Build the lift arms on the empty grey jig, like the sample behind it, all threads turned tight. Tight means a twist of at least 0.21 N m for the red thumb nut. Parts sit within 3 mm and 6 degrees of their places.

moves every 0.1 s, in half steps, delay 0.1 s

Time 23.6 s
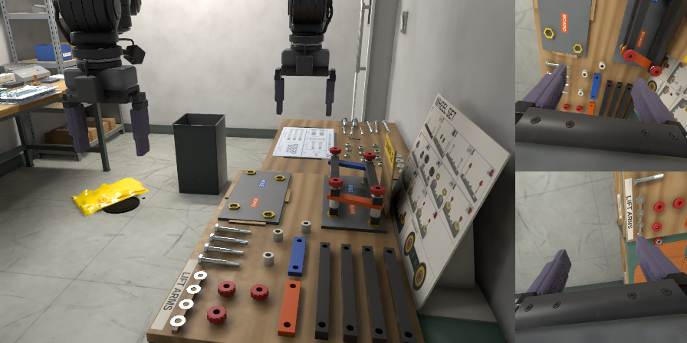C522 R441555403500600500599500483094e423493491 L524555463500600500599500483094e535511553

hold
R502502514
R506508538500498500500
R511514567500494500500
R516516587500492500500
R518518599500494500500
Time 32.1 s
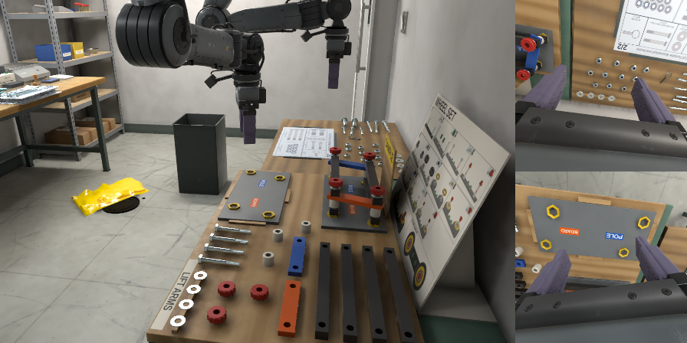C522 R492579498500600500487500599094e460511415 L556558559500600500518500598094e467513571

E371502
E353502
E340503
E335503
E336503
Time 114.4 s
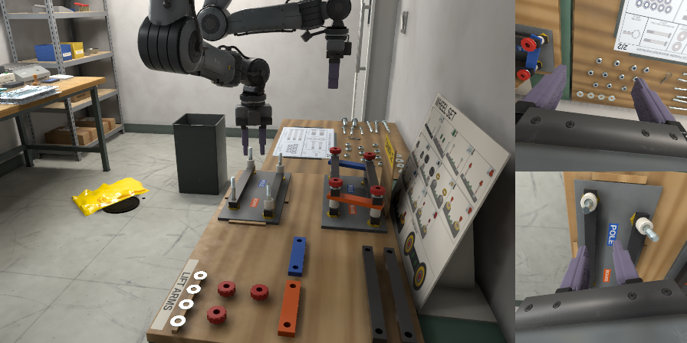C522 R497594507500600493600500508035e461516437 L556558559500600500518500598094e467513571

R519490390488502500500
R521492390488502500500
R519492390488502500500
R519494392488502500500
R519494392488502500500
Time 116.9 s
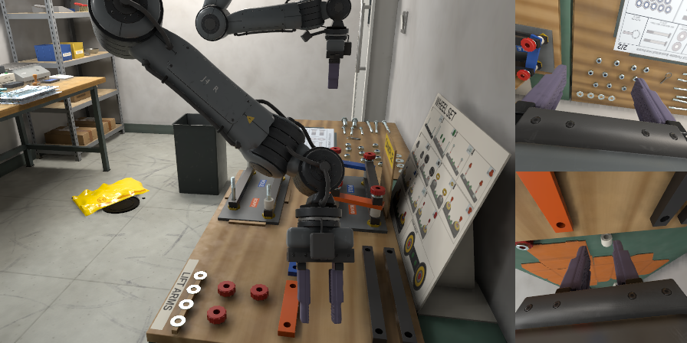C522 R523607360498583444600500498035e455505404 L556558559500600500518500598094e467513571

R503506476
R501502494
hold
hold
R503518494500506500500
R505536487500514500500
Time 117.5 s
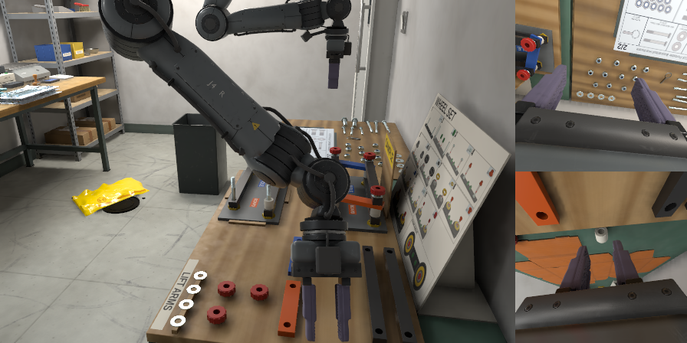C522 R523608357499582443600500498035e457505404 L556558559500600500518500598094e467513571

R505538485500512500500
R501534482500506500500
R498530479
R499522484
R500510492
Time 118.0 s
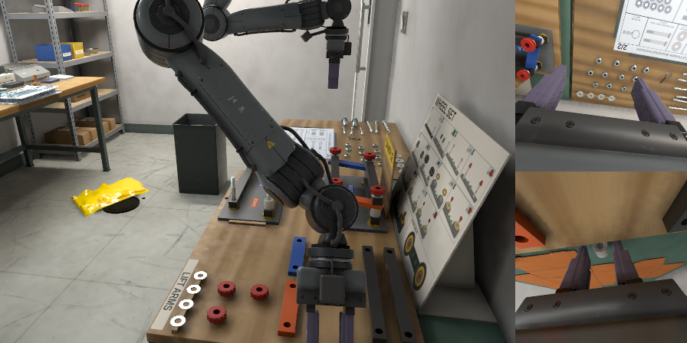C522 R524618352494582443599500490035e469508408 L556558559500600500518500598094e467513571

R498504498
hold
R500500500500500500478
hold
hold
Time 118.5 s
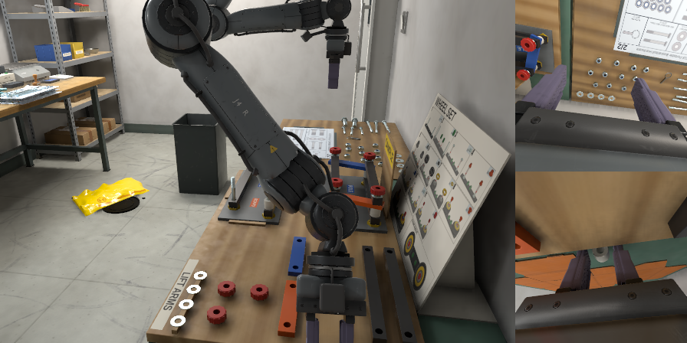C522 R524619351494582443599500490035e470508408 L556558559500600500518500598094e467513571

hold
hold
hold
hold
R500500500500500500490
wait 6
Re502496488
Re502490478
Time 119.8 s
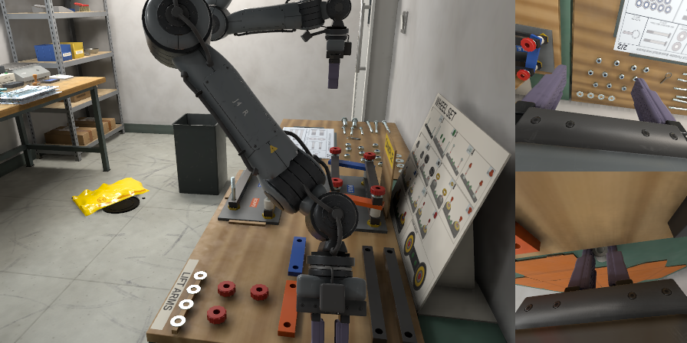C522 R524619351494582443599500490020e470508407 L556558559500600500518500598094e467513571

Re505488474
Re507486475
R500490502e495484473
R498466502502500500500e467482469
R493446517508502500500e438480472
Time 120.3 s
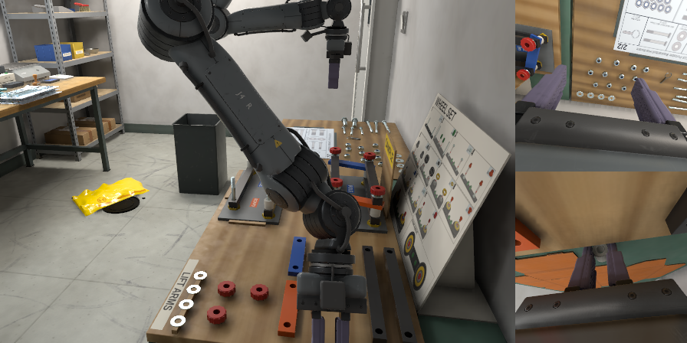C522 R524617351494582443599500490020e471505401 L556558559500600500518500598094e467513571

R486432540516502499500e416476480
R479436565525500497500
R472452582531500496500
R468470594535502497500
R467476598536502495500e439516566
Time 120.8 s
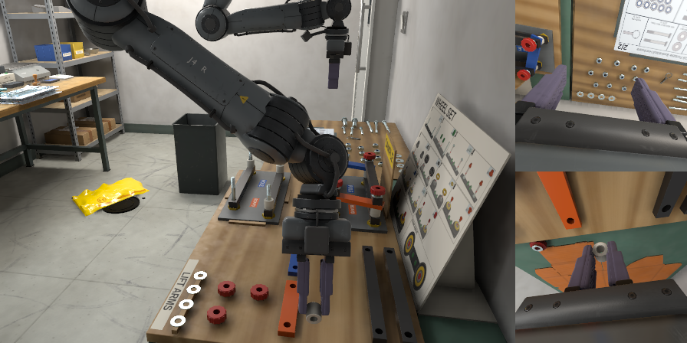C522 R518602367496592461599499489020e449500400 L556558558500600500518500598094e467513571

R469478600538502495500e449520576
R467478598538502495500
R467478600538502495500
R465480599537502497500e488520573
R466484602537502497500e497514557
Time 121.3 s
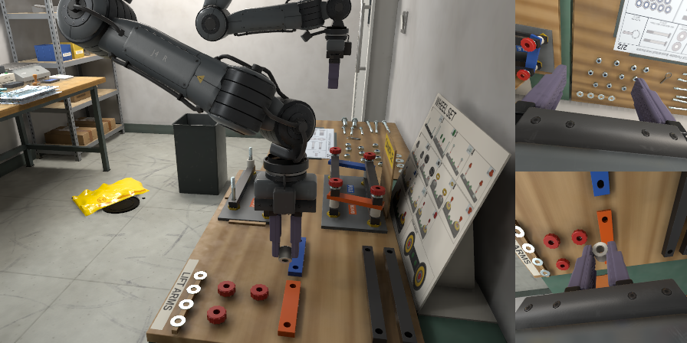C522 R510595394501600494599498487020e436506421 L556558559500600500518500598094e467513571

R469484600540502495500e499512549
R468488602540500495500e488498518
R466490602540500495500e473482483
R467490600540502495500e464472465
R468492602540502495500e462468462
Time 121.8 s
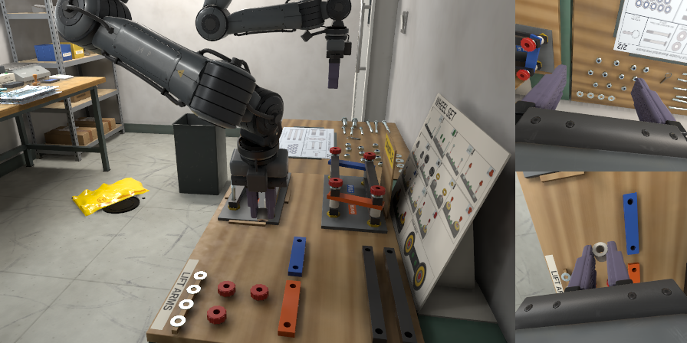C522 R501591420505596528599498486020e432506428 L556558559500600500518500598094e467513571

R468496604540502495500e466468463
R468498602540502495500e473472468
R467498600540502493500e481484492
R469500600540502493500e487492506
R469502600538502495500e493496505
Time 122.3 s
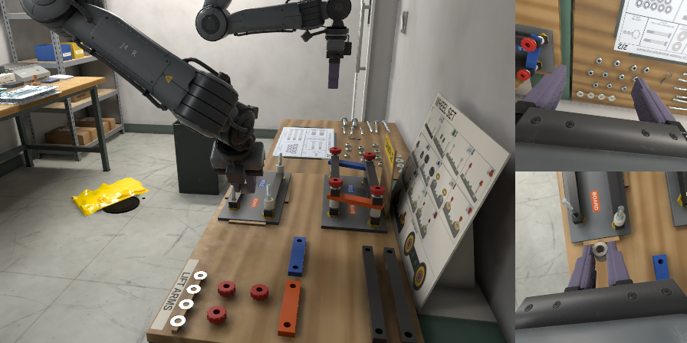C522 R492590447510580560599499484020e424498421 L556558558500600500518500598094e467513571

R470502594536502495500e498502512
R472500582534502494500
R477500567525500497500
R486500540515500499500
R497500516506500499500
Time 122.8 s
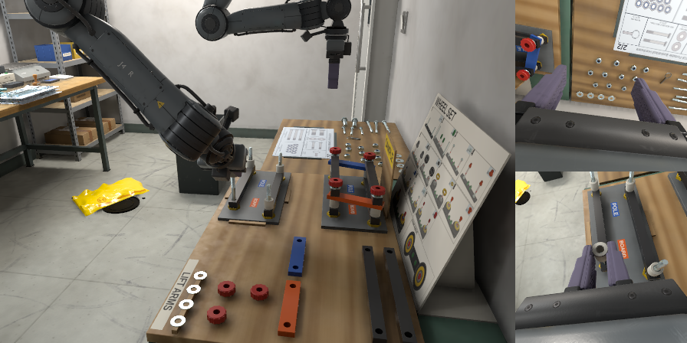C522 R484590469514559580599500483020e423499425 L556558559500600500518500598094e467513571

R499500504
hold
hold
R500502498
R500506498
R500510500
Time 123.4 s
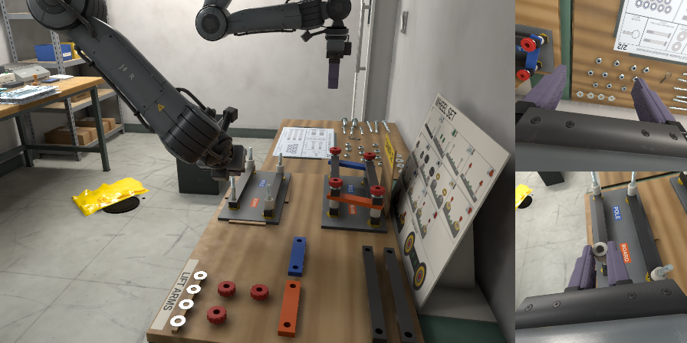C522 R484591470514558580599500483020e424500425 L556558559500600500518500598094e467513571

R498512500
R498514500
R500520500
R500530500
R500540500
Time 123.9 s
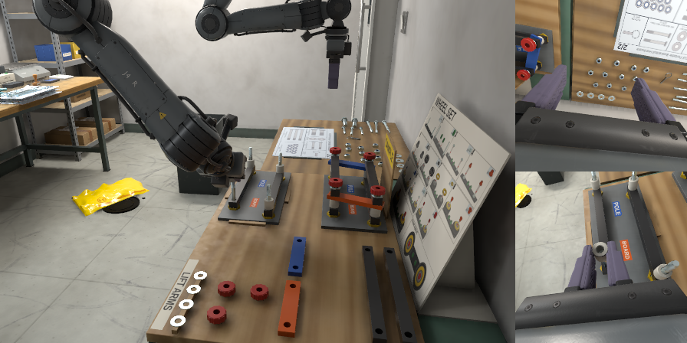C522 R484595470514558581599500483020e426501425 L556558559500600500518500598094e467513571

R500546500
R500546500500500500500
R500536500
R500524498500500500514
R500512498
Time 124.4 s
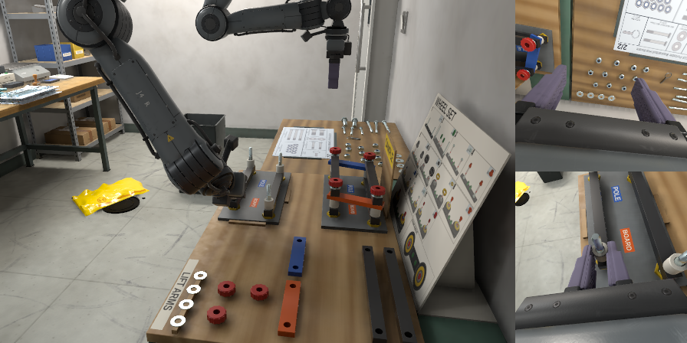C522 R484606470514557581599500483020e434506425 L556558559500600500518500598094e467513571

R500504500
hold
hold
hold
hold
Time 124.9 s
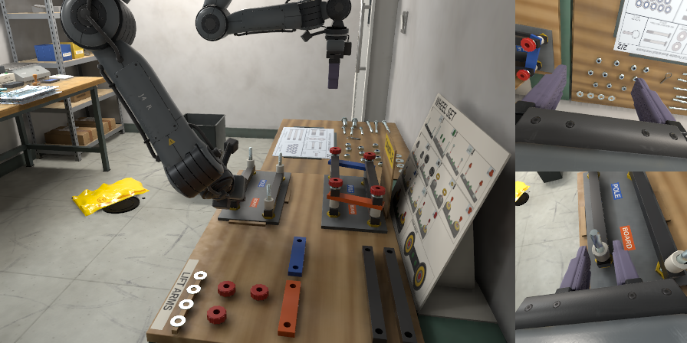C522 R484607470514557581599500483034e435506425 L556558559500600500518500598094e467513571

hold
R497480485
R495460471
R501446462496500501500
R511444461489500502506
R527466456479500504500
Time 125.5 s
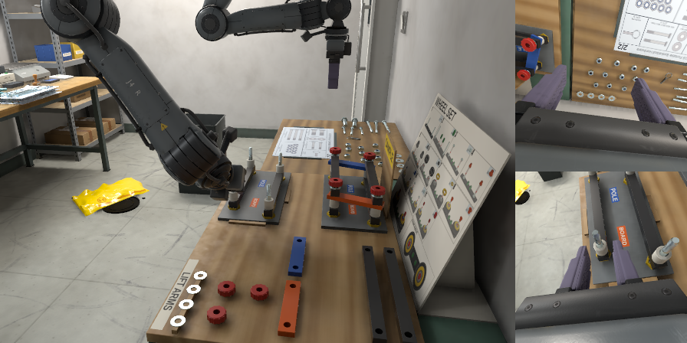C522 R484598464514560579599500483034e430503423 L556558558500600500518500598094e467513571

R540496449471500505500
R547512444466500506500
R548518442464500505500
R546518442462500505500
R548518442464500505500
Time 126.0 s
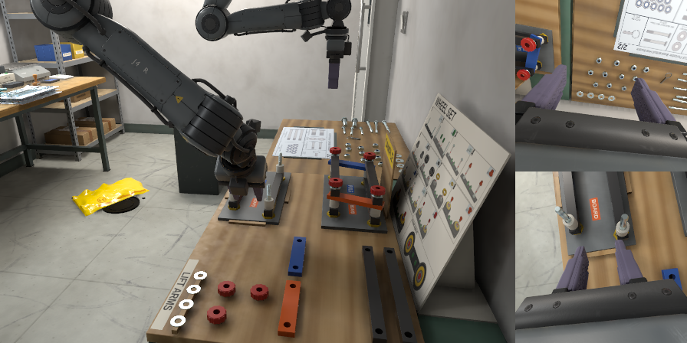C522 R495598449510581558599500483040e428500419 L556558559500600500518500598094e467513571

R547520444464500507500
R547520444464502507500
R546518442464500505500
R544518441464500505500
R546518440462500505500
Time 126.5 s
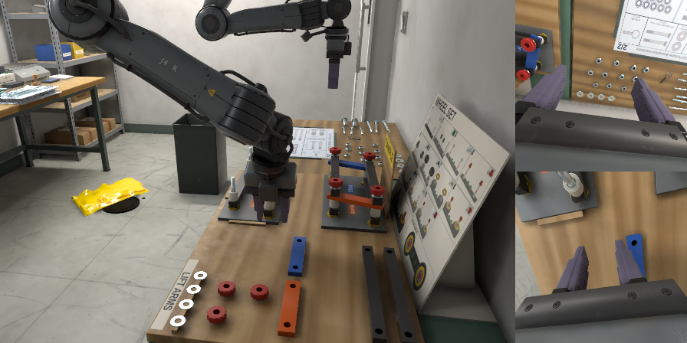C522 R508603433505596528599500483040e435504417 L556558559500600500518500598094e467513571

R545516443464500505500
R538512450470500507500
R529510463477500504500
R516506481485500501500
hold
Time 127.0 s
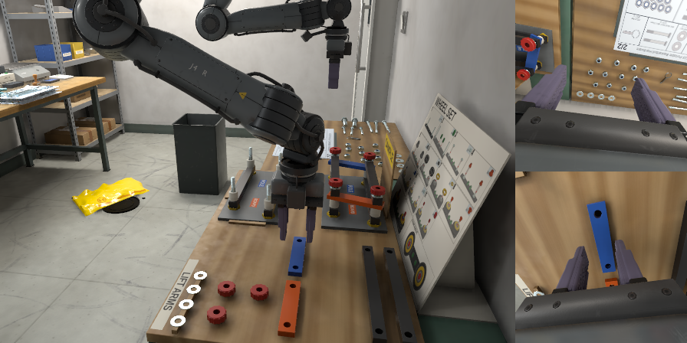C522 R518607420500600501598500483040e444506414 L556558559500600500518500598094e467513571

hold
hold
R502522498
R502544498
R502546498
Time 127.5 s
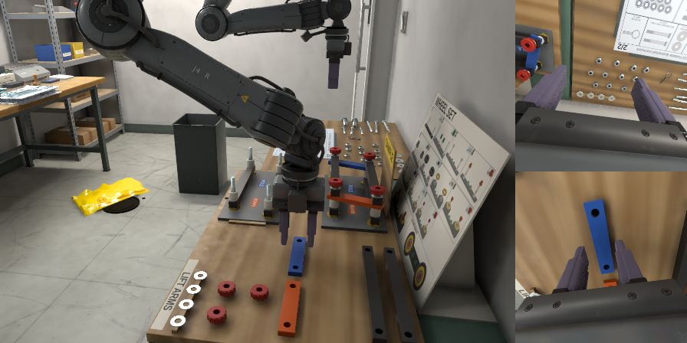C522 R519612420500600500598500483040e447507413 L556558559500600500518500598094e467513571

R500536500
R500520500
hold
hold
R500500500500498500476
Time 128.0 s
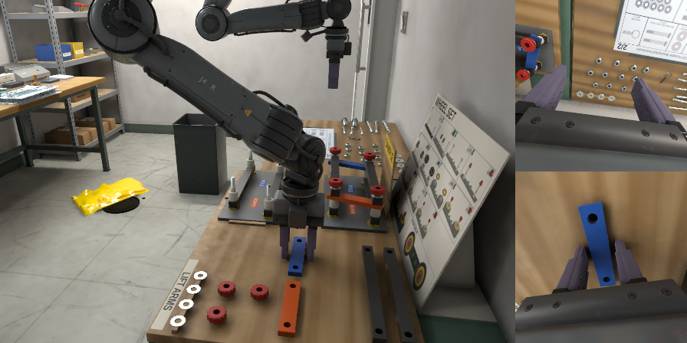C522 R519617420500600500598500483040e449508414 L556558559500600500518500598094e467513571

hold
R500502500
hold
hold
hold
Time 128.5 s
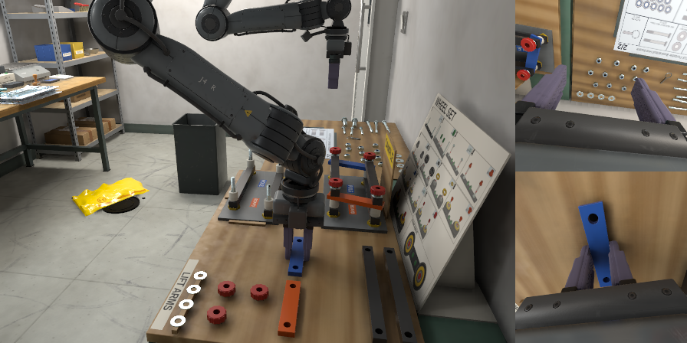C522 R519617420500600500599500483025e449508414 L556558559500600500518500598094e467513571

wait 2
R499476504
R498452512500496500500e477492494
R494438533500488500500e472490495
R493432556500480500500e473492503
R489440579500472500500e478494506
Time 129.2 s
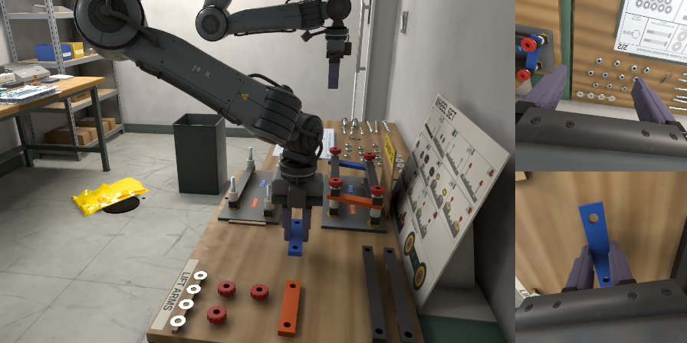C522 R518606425500600500599500489025e445506413 L556558558500600500518500598094e467513571

R487454591500466500500e487496506
R486464597500464500500e497500504
R485472599502466500500e508504501
R485476599502466500500e516506499
R486478597500464500500
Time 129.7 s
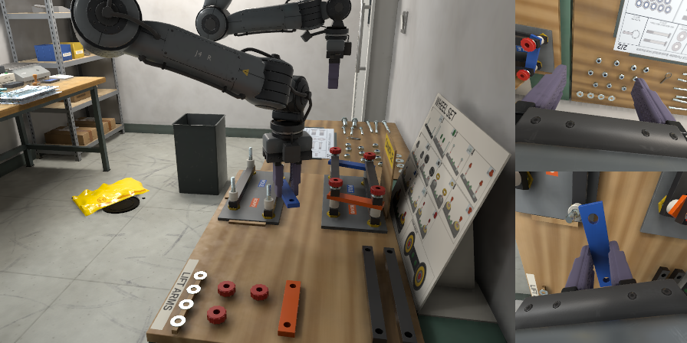C522 R514595450500600500598500521025e442506413 L556558559500600500518500598094e467513571

R486482597500464500500
R487486599500464500500
R487490599500464500500
R486492597502464500500
R485496599502464500500
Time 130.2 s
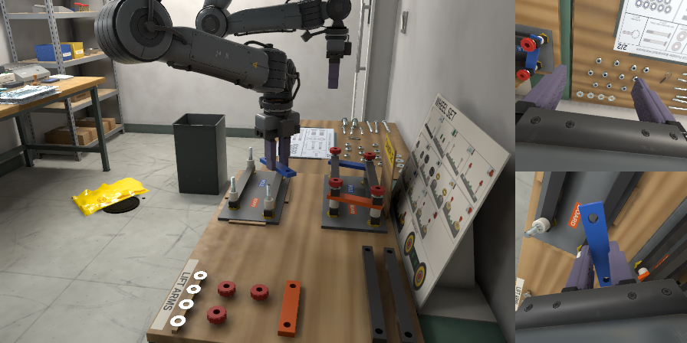C522 R510591477501600500585500553025e452509414 L556558559500600500518500598094e467513571

R485498601500466500500e560522538
R485502599500466500500e560522546
R486504597500464500500e555520555
R486506595502464502500e549516562
R487506591502468500500e545512564
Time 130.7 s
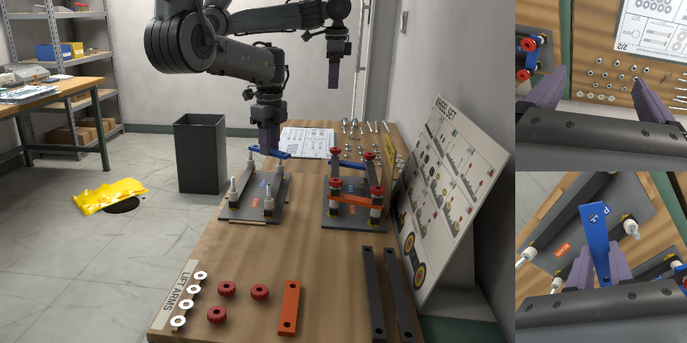C522 R506591504501600500562500578025e468515425 L556558559500600500518500598094e467513571

R490504571500474500500e535506551
R493504548500482500500
R496502524
hold
hold
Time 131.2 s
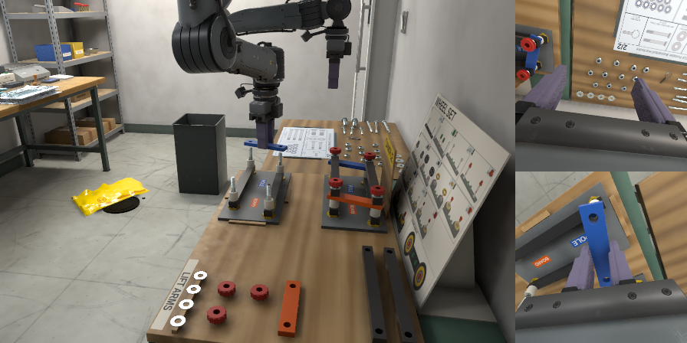C522 R504593519500600500548500588025e476517437 L556558559500600500518500598094e467513571

hold
R500502500
R500506500
R500510500
R500512500
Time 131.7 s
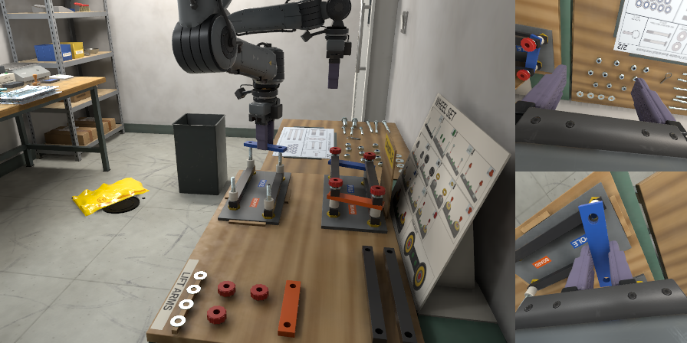C522 R504594518500600500548500588025e477517437 L556558559500600500518500598094e467513571

R500516500
R500520500
R500528500
R500536500
R502532500
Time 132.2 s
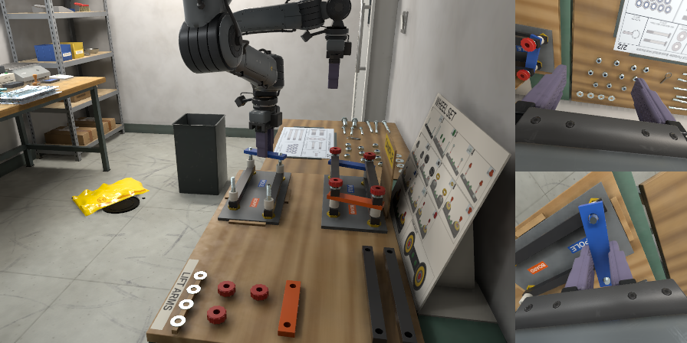C522 R504600518500600500548500588025e479516438 L556558559500600500518500598094e467513571

R500522500500498500513
R500510500
R500504500
hold
hold
hold
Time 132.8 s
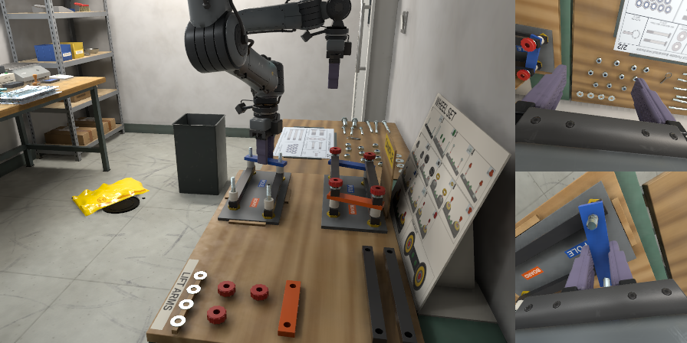C522 R504604518500600500547500588025e481516439 L556558559500600500518500598094e467513571

hold
R500500500
hold
hold
R500478492500504500500
R501458476500508500500
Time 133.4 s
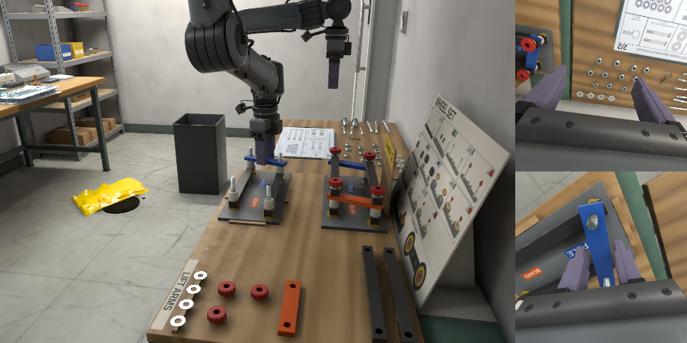C522 R504604518500600500547500588038e482516439 L556558559500600500518500598094e467513571

R503458442500514500503
R505468411500522500500
R506480393500528500500e447486423
R506488391500530500500e449480427
R506490391500530500500e445476435
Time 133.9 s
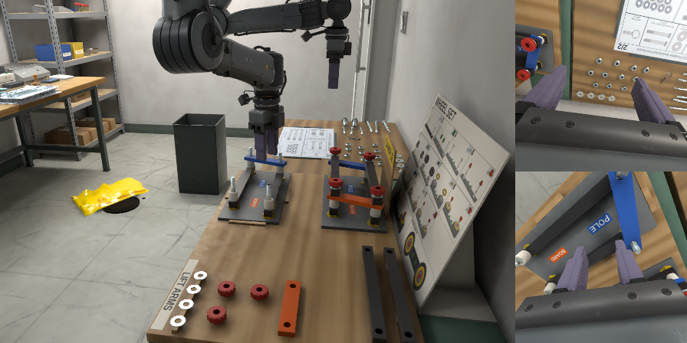C522 R505595501500600500561499579041e470514424 L556558558500600500518500598094e467513571

R504490391500528500500e442472442
R506490391498528500500e440470450
R506490391498528500500e442470461
R506494393500528500500e445470467
R506496391500528500500e452470473
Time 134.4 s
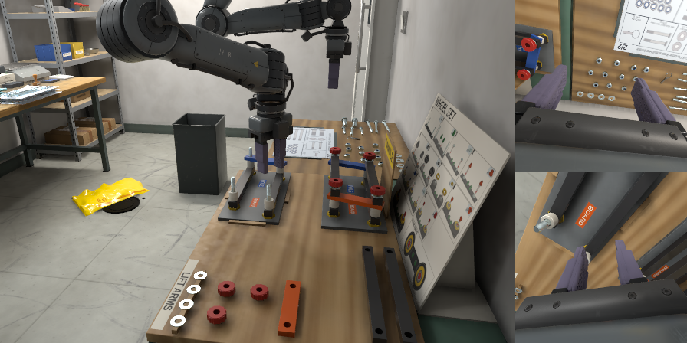C522 R507592471500600500580500560041e454507408 L556558559500600500518500598094e467513571

R506500391500530500500e462472474
R508504392500530500500e470474474
R508510392498528500500e478476475
R506514393498528500500e486476475
R506518393500528500500e493478474
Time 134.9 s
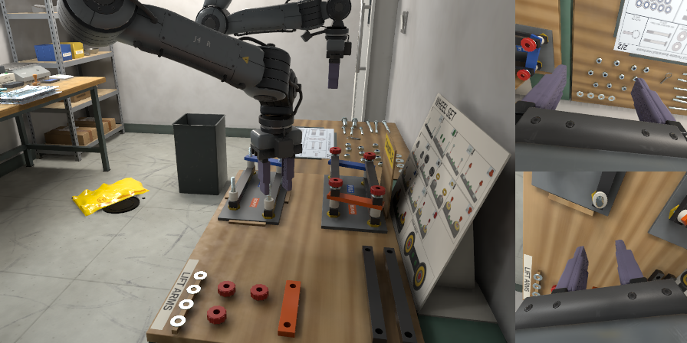C522 R509592441500600500593500536041e443499401 L556558559500600500518500598094e467513571

R506520393500528500500e496482477
R506524395500528500500e502486480
R505528397500528500500e507490483
R508530396500528500500
R507530398500528500500
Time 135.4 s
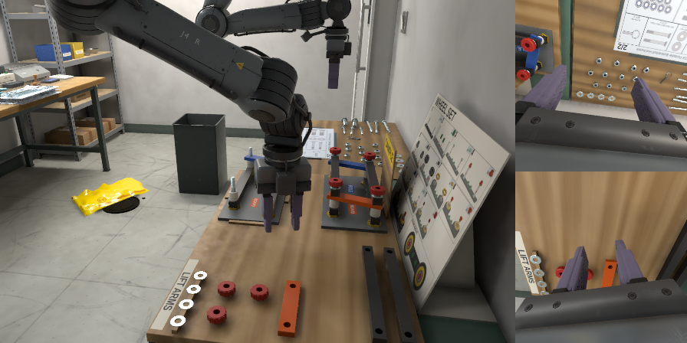C522 R510599412500600500600500509041e443495395 L556558559500600500518500598094e467513571

R507530401500526500500
R505528407498524500500
R504522425498520500500
R503514450500514500500
R501506476
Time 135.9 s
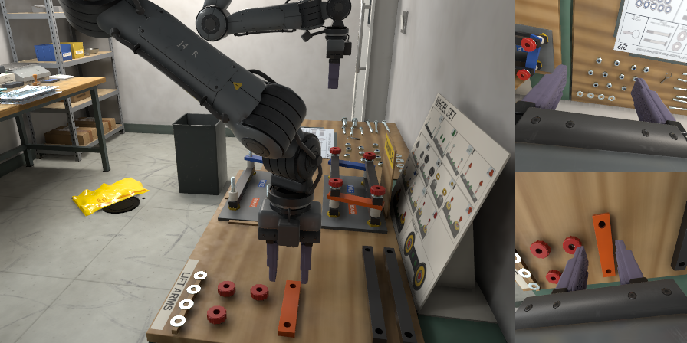C522 R512606386500600500599500485041e448495393 L556558559500600500518500598094e467513571

R501502492
hold
R500500502
R500502502
R500522498498500500500
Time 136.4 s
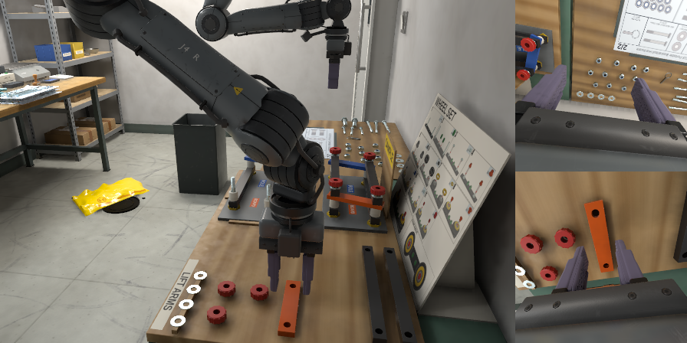C522 R512607383500600501599500483041e449496393 L556558559500600500518500598094e467513571

R501540496
R502544500
R500536498
R500522500
hold
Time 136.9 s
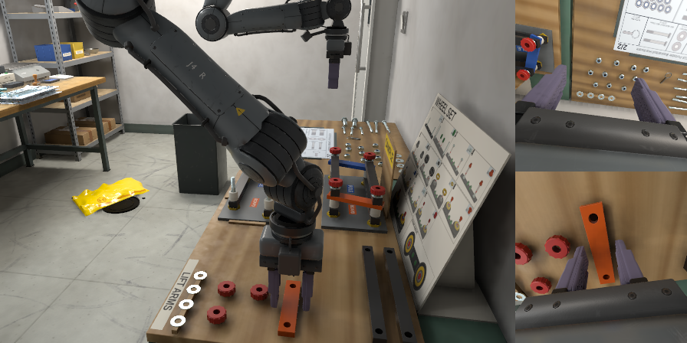C522 R512617383500600500599500483041e454499396 L556558559500600500518500598094e467513571

hold
R500498498500500500476
R500500500e505496495
hold
hold
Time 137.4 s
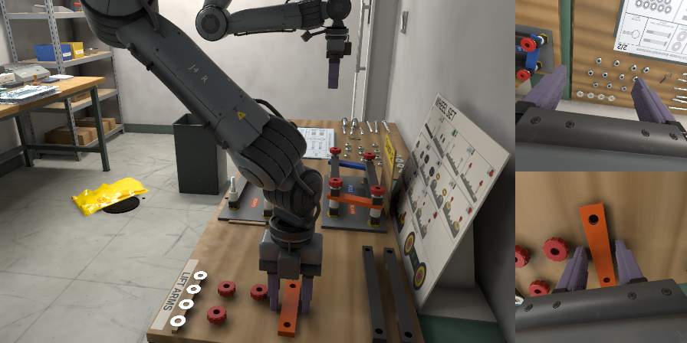C522 R512617383500600500599500483039e454499396 L556558559500600500518500598094e467513571

hold
hold
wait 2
R498478510500496500500
R494456523500490500500
R489444547500478500500
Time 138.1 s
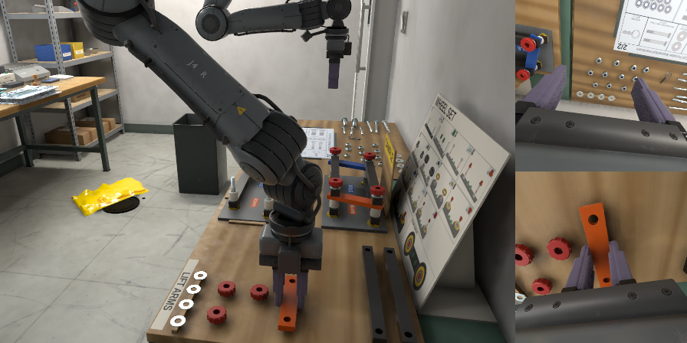C522 R512614384500600500599500485025e453498395 L556558559500600500518500598094e467513571

R485442570500468500500
R482448584500464500500
R480456586500464502500
R482460584502464502500e484484489
R484464583502462500500e490486488
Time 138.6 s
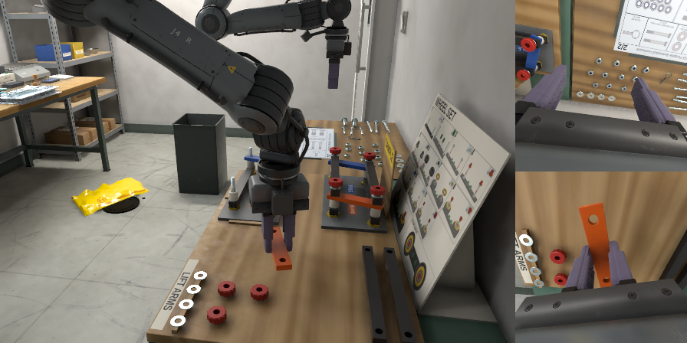C522 R508600405500600499599500516025e442492392 L556558559500600500518500598094e467513571

R482470582500462500500e491492496
R482476586500464500500e493498503
R482482586500464500500
R482486584500462500500
R482490584502462500500
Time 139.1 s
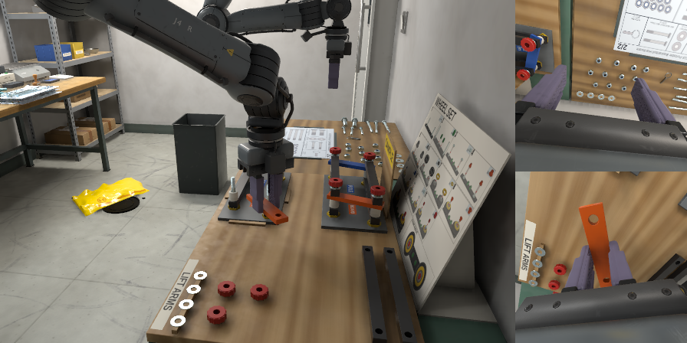C522 R503592428500600499587500549025e440490391 L556558559500600500518500598094e467513571

R482492584502464500500
R482496584500464500500
R482500586500462500500
R482504584500462500500e531522508
R482506582502464500500e537522507
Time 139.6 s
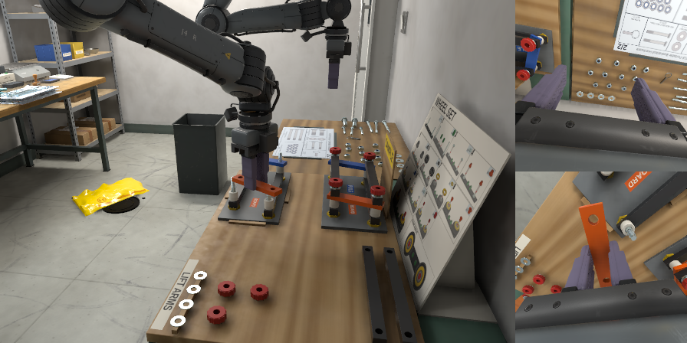C522 R497591451500600499564500577025e442495395 L556558559500600500518500598094e467513571

R485506566502472500500
R489506549500480500500
R493504525500488500500
hold
hold
